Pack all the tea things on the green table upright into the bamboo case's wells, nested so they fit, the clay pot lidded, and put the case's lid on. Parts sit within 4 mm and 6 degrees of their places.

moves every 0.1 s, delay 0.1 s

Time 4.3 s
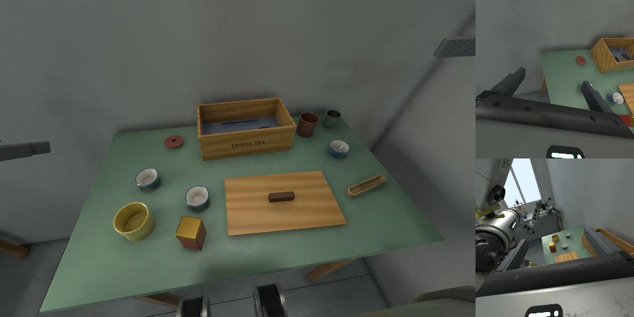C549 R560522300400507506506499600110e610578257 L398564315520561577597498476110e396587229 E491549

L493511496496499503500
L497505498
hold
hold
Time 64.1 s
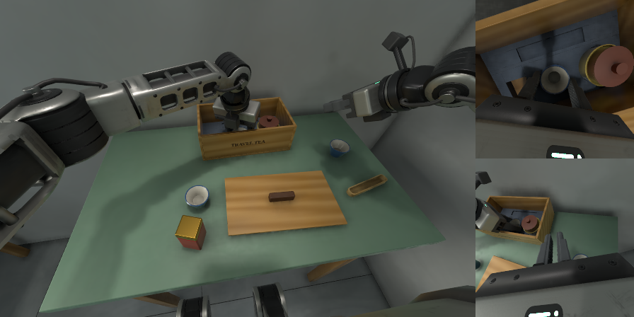C549 R555567353461564566586500550010e626532263 L502597361509597525594500465055e441541301 E491549

hold
hold
L500496500
L500488500
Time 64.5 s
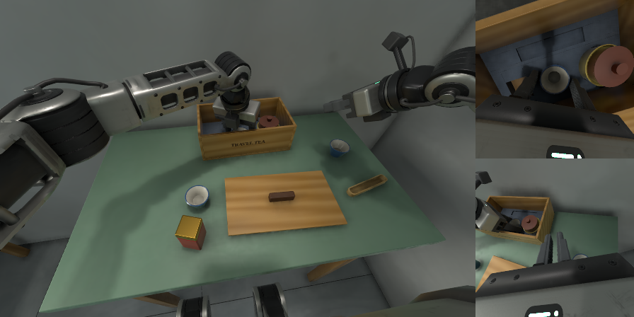C549 R555567353461564566586500550010e626532263 L502597361509597524594500465064e442541301 E491549

L499477499
L498468496501500500500
L495465489501500499503
L491465480502501499500
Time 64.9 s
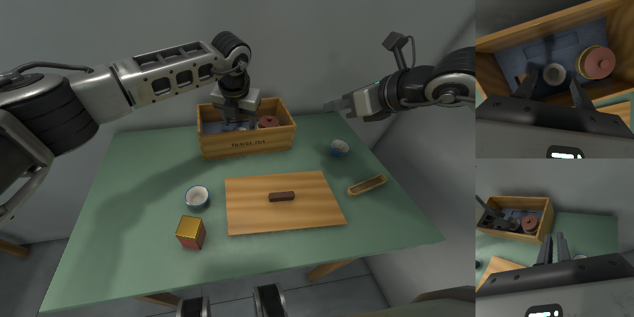C549 R555567353461564566586500550010e626532263 L501584359510596525594500465067e438535302 E491549

L485472470503501499500
L481484461503500499500
L479493457503500499505
L478498455503500499500
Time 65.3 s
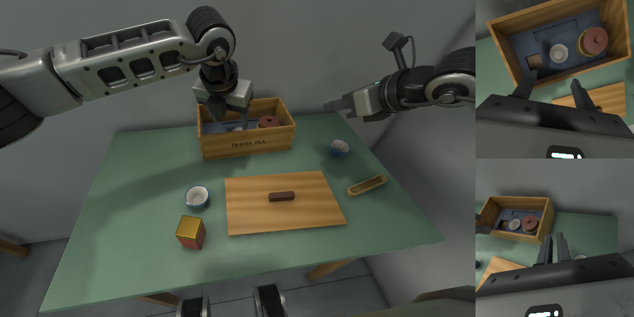C549 R555567353461564566586500550010e626532263 L492576341512594531593500464072e421531299 E491549

L478500454503500498504
L478501454503500498500
L478502454503501499503
L479503455503501499500
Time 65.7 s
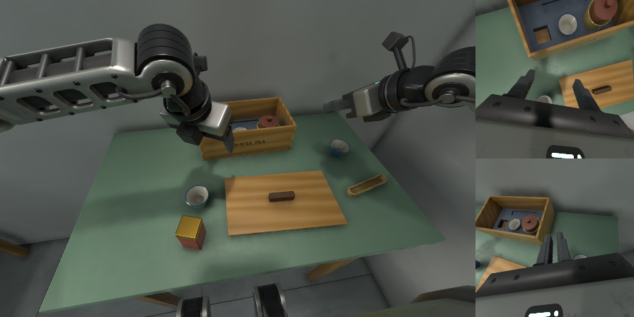C549 R555567353461564566586500550010e626532263 L483576324514593535593500463079e405533291 E491549

L481508460503500499500
L485516468502500499500
L490523478501500499500
L494525487
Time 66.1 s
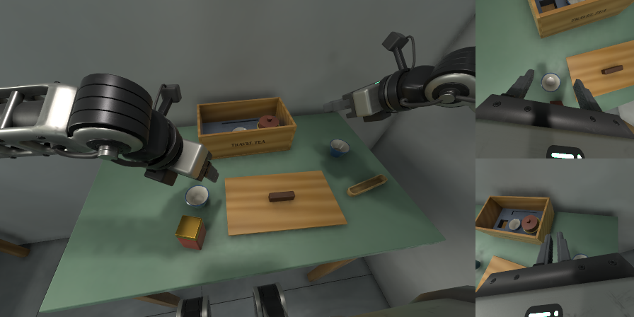C549 R555567353461564566586500550010e626532263 L477581310516591539593500463079e396537285 E491549

L497522494500500500500
L499515498
L500508500
hold
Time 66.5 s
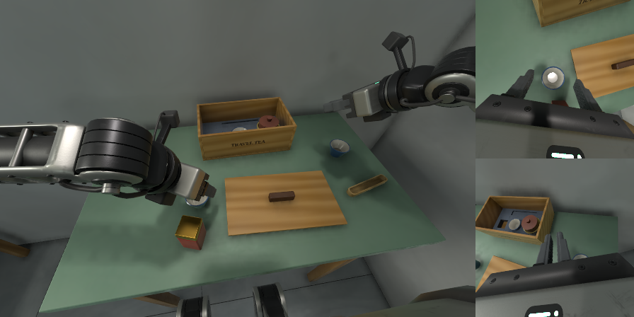C549 R555567353461564566586500550010e626532263 L476588309516591539593500463079e395541283 E491549

L500501500
L501501500
hold
L500500500
hold
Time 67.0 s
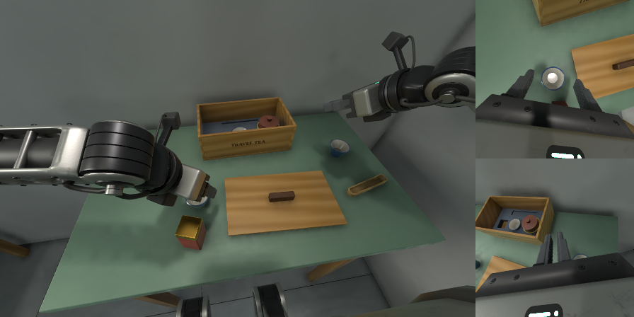C549 R555567353461564566586500550010e626532263 L476589309515591539593500463079e396541283 E491549

L500504500
L501511500
L501517500
L500518500e500507498
L500516500
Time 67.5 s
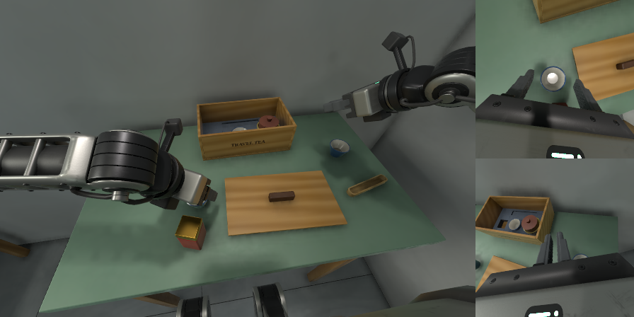C549 R555567353461564566586500550010e626532263 L476594309516591539593500463079e396544283 E491549

L500511500
L500506500
hold
hold
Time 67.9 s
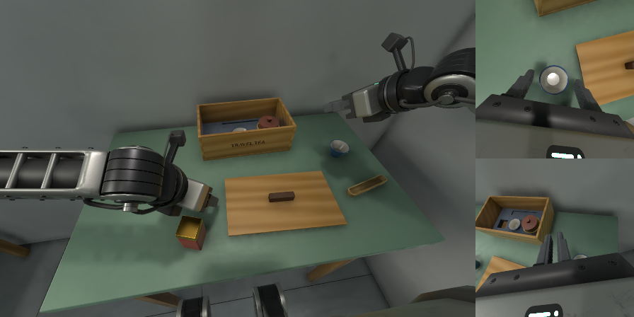C549 R555568353461564566586500550010e626532263 L476598309516591539593500463079e396546282 E491549

L500500500500500500469
hold
hold
hold
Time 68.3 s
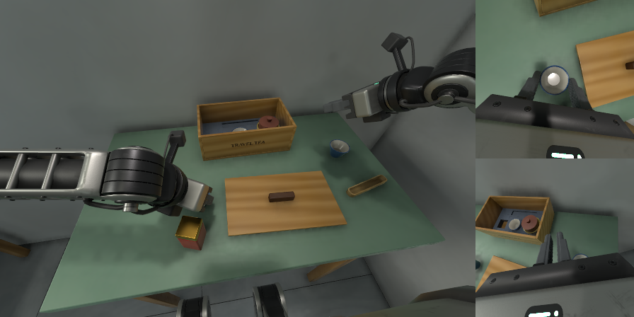C549 R555568353461564566586500550010e626532263 L476598309516591539593500463055e396546282 E491549

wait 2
L500491500500500500504
L500480500
L501467501
L502458505
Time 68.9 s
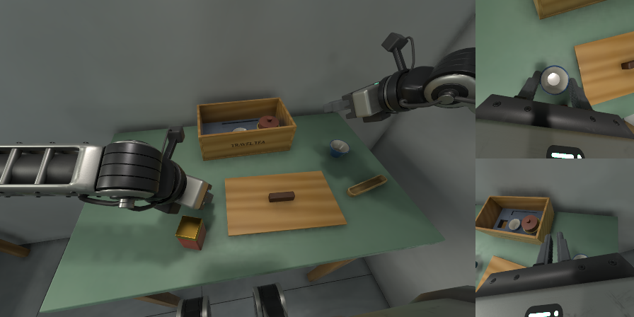C549 R555568353461564566586500550010e626532263 L476593309516591539593500463055e396542283 E491549

L506453513500498500500e508472511
L510455522500496500500e516471515
L516465533500495500500
L520476541500494500500
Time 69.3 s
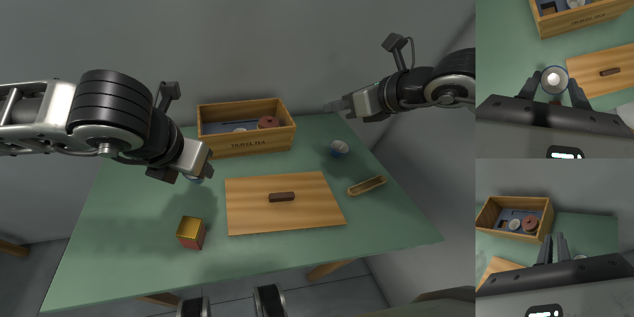C549 R555568353461564566586500550010e626533263 L480574316514591540594500467055e402531289 E491549

L522487546500493500500
L523495548501493500500
L523500550501493500500
L523502550501493500500
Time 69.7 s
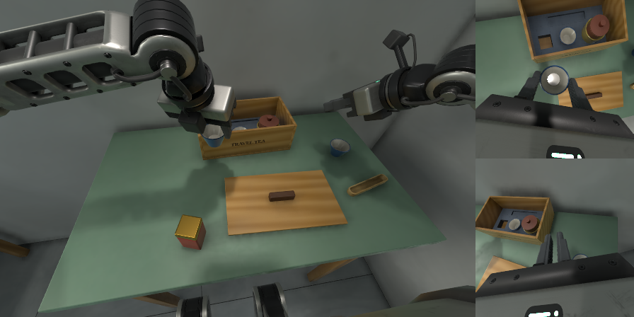C549 R556565350462564566587500550010e625530260 L491566335509591540597500477055e417527295 E491549

L522506549501493500500
L521511546501493500500
L517522538501494500500
L513532528501496500500
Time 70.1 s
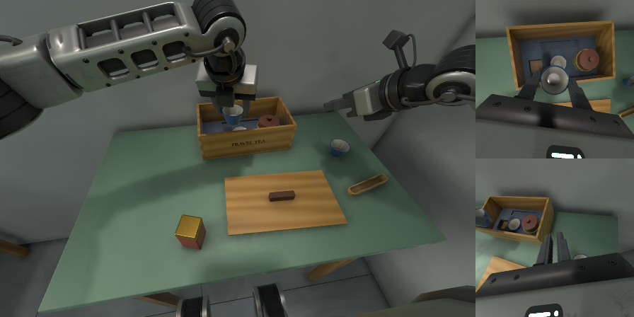C549 R556565350462564566587500550010e625530260 L499569353506591541599500486055e433528299 E491549

L507534517
L503531508501499500500
L500523503
L500515500
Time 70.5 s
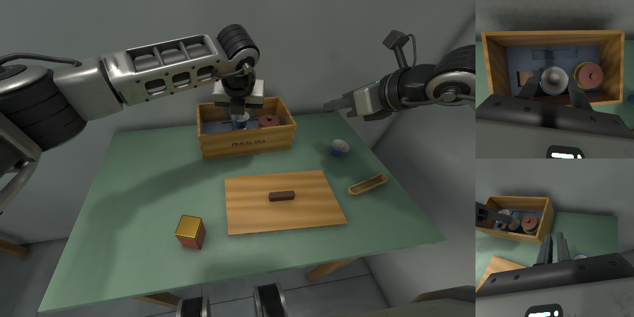C549 R555565350462564566587500550010e625530260 L502582359504591541599500489055e437534299 E491549

L500507500
L500503500
hold
hold
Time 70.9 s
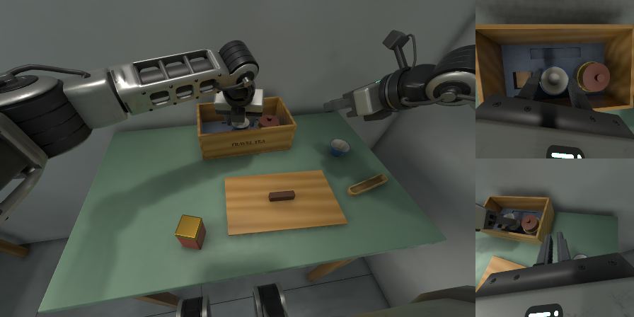C549 R556565350462564566587500550010e625530260 L502585359504591542599500489055e438535299 E491549

L500505500
L500510500
L500513500
L500512500501500500500
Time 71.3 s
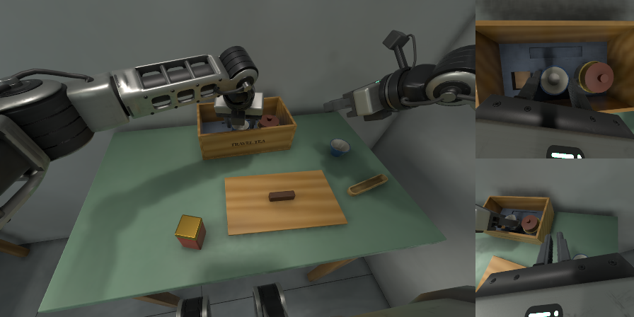C549 R556565350462564566587500550010e625530260 L502589359504591542599500489055e438537299 E491549

L500509500
L499505500
L499502500
hold
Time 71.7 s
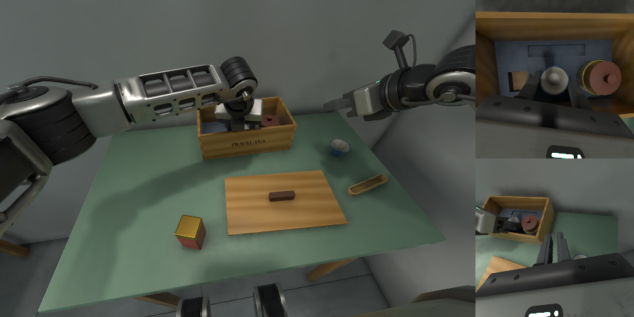C549 R556565350462564566587500550010e625530260 L502591359504590542599500489055e437538299 E491549

hold
R505505500500503500509 L500500500500500500510
R510512499499506500530 L500499500500500500509
R516519497498510499500 L500491500
R522525496497513499522 L500480500
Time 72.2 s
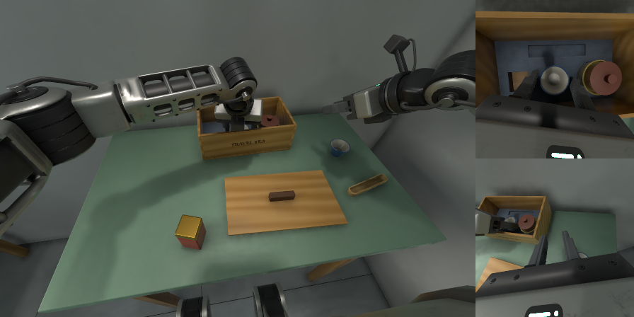C549 R560570349468566568591500542040e626530258 L502590359504590542599500489064e437538299 E491549

R525528496497515499500 L498468499
R525529496496515499513 L494460498
R521525496497514499500 L483456495502501500500
R517520496498511499504 L472458491504501499500
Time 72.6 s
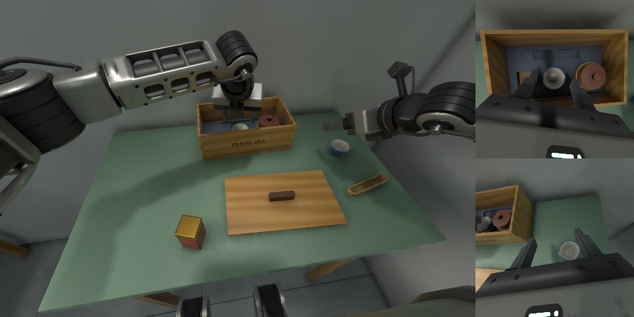C549 R570582347484569570598501522076e626530256 L498574358505590544599500489064e433530299 E491549

R511513497498507499500 L462468487505501499500
R507508499499504499500 L455480485506502499500
R503504500499502499500 L450491484506502499500
R501501500 L448497484507502499500
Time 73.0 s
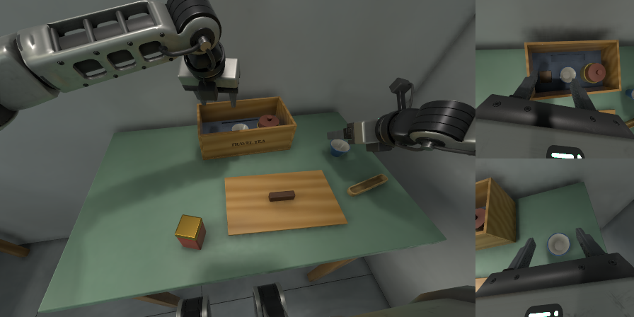C549 R573586347489571570599500515080e626530256 L483564353507586550599499487064e411527292 E491549

R500499500500501500500 L449500483507503499500e446504467
L449500483506503499500e451504462
L449499483506502499500e453504457
L449499483507502499500e458505453
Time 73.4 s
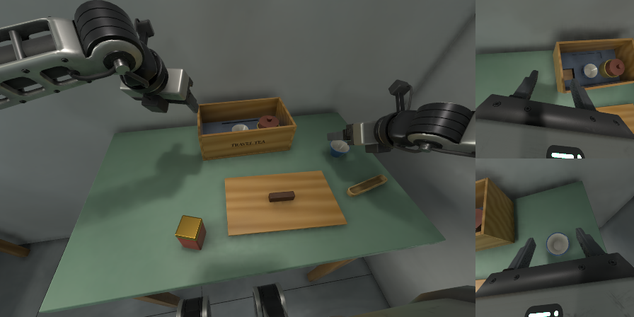C549 R573588349490571570599500514080e626532260 L460566348511580559599499483064e389531279 E491549

L449499483507502499500e460504447
L448500483506502499500e466503444
L448500483506502499500e472502441
L449499483507502499500e477500438
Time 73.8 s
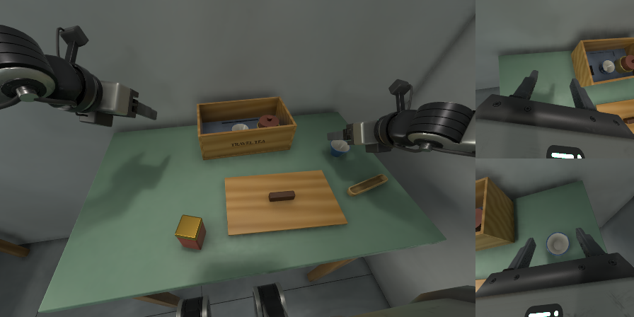C549 R573586347490571570599500514080e626530256 L438563338514574566598499480064e374531252 E491549

L449499483507502499500
L452499484506502499500
L461500487505501499500
L471503490504501499500
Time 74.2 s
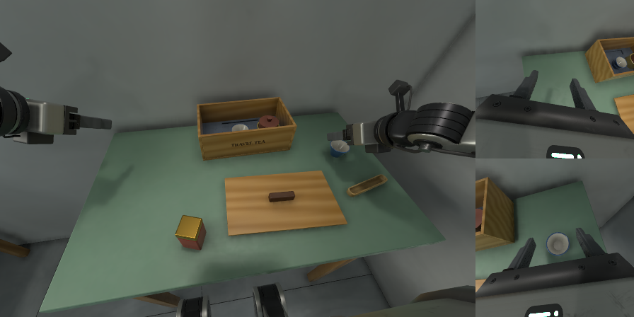C549 R573588350490571570599500514080e626532260 L417565334517566573597500477064e369532231 E491549

L484507495
L493508498
L499506500
L500502500
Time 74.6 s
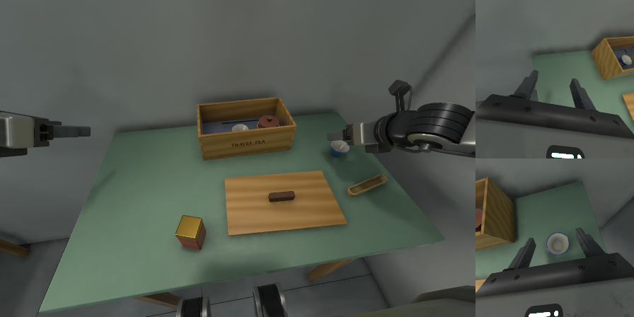C549 R573588350490571570599500514080e626532260 L411567332518564574597500476064e369531226 E491549

hold
hold
R501508500
R501516500
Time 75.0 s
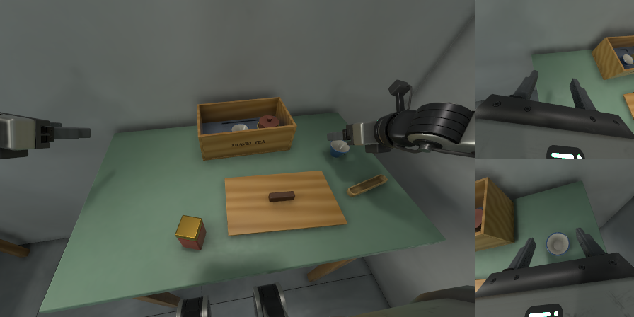C549 R573590350490571570599500514080e626532260 L411567332518564574597500476064e369531226 E491549

R500520499
R500518499
R500514500
R500509500
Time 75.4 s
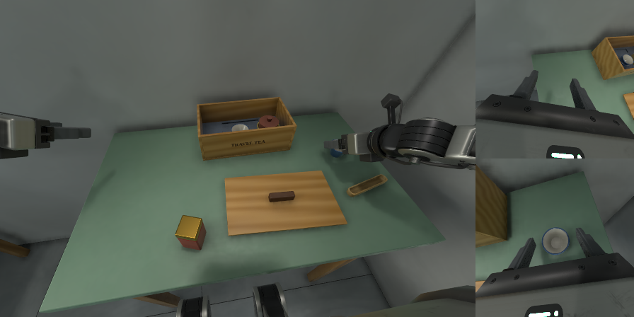C549 R573596349490571570599500514080e626534262 L411567332518564574597500476064e369531226 E491549

hold
hold
R500500500
R500500500500500500468
hold
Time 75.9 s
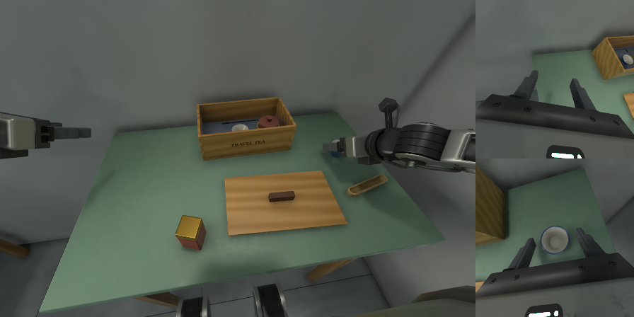C549 R573597349490571570599500514076e626534262 L411567332518564574597500476064e369531226 E491549

hold
hold
hold
hold
R500491500500500500504
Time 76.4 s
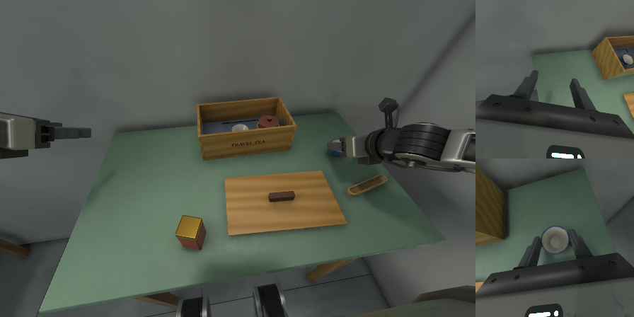C549 R573597349490571570599500514055e626534262 L411567332518564574597500476064e369531226 E491549

R500481500
R498468501
R494459502
R485456503
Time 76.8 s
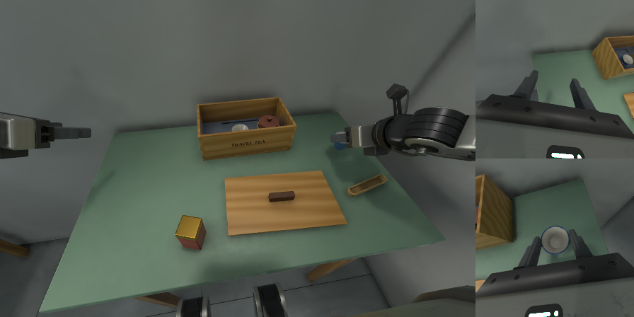C549 R572585350490571570599500514055e626532260 L411567332518564574597500476064e369531226 E491549

R475458504
R462467506e490504533 Le499500500
R454478508e483506545
R449488510500499500500e477508550
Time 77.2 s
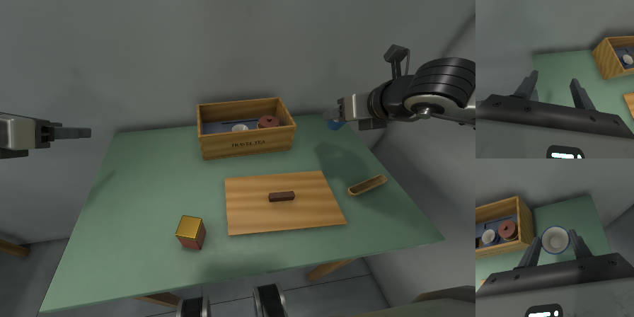C549 R557571352490571570599500514055e622534273 L411568332518565574597500476064e369531226 E491549

R447496510e471510551
R447499510e466510549
R447500509501500500500e461509546
R447500509e459505542
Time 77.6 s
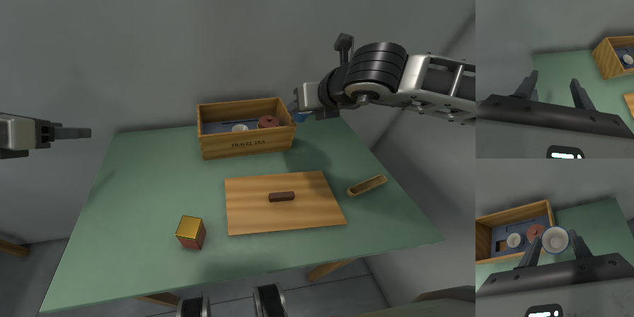C549 R534570356490571570599500515055e608538294 L411567332518564574597500476064e369531226 E491549

R447500509
R447501509
R449503508500499501500
R456511507
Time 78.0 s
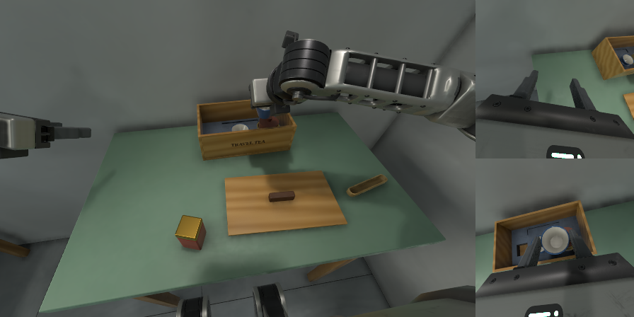C549 R509571361489571570599500516055e588540309 L411567332518565574597500476064e369531226 E491549

R466520506
R479525504
R490525501
R496520500
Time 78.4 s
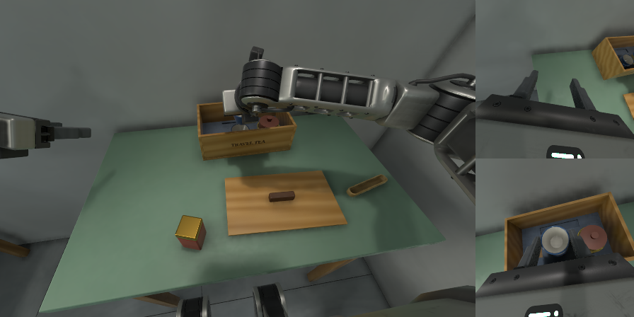C549 R502580362489571570599500516055e579545312 L411567332518565574597500476064e369531226 E491549

R499512500
R500506500
hold
R501501500
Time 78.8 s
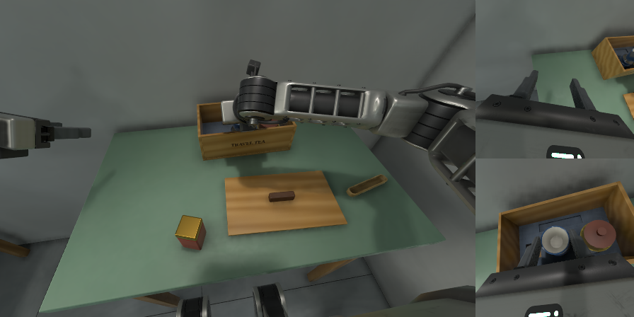C549 R501583362488571570599500516055e579547312 L411567332518564574597500476064e369531226 E491549

hold
hold
hold
R500504499500500499500
R501509499
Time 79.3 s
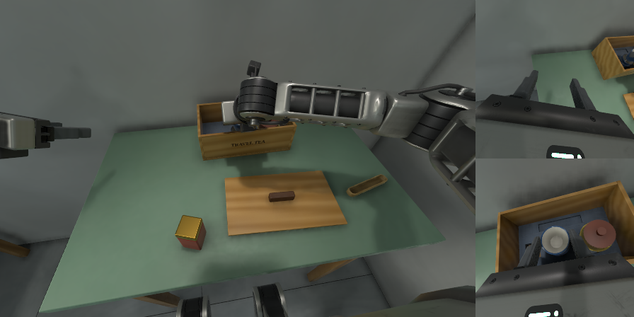C549 R502584362489571570599500516055e579547312 L411567332518564574597500476064e369531226 E491549

R501512499
R501512500e501502499
R500510500
R500506500
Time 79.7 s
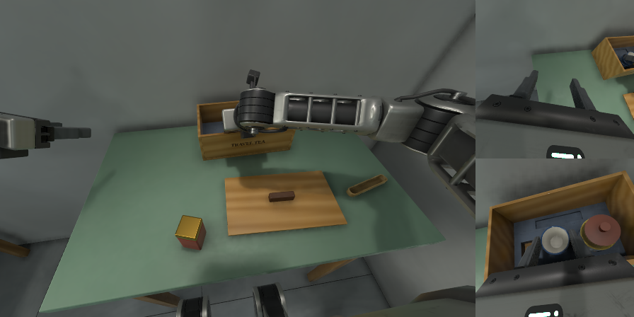C549 R502589362489571570599500516055e579549311 L411567332518564574597500476064e369531226 E491549

hold
hold
hold
R500500500500500500510
R500500500500500500509
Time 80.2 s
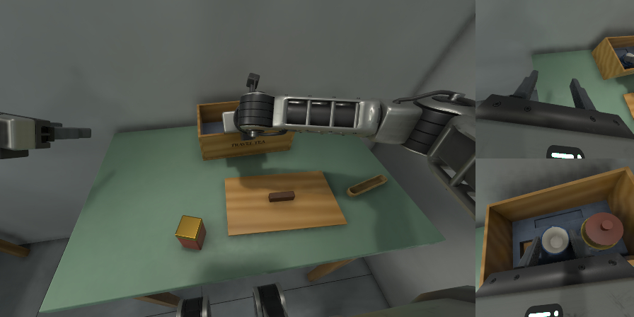C549 R502590362489571570599500516066e579549311 L411568332518565574597500476064e369531226 E491549

hold
hold
R500495500
R500486500
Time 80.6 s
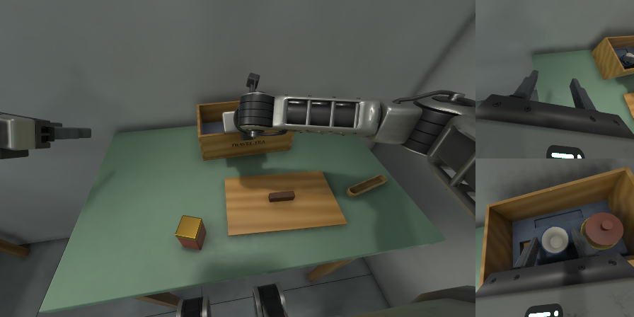C549 R502589362489571570599500516064e579549311 L411568332518565574597500476064e369531226 E491549

R502476499500498499500
R506469496499496499497
R513470493498492498500
R520480489498487496497
